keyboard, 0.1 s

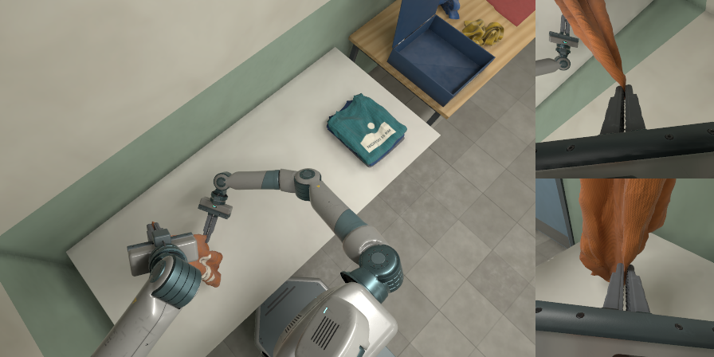R -266 1392 247, -32 48 -82, -94 -4 35, 5. L -277 791 163, -45 74 50, -89 -34 -29, 4. Base. Camera 2425, -1 94 35, 100 1 0

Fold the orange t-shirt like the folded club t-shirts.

R> d4 r2 w4 i1 e1 z2 L> a2 r1 q1 x3
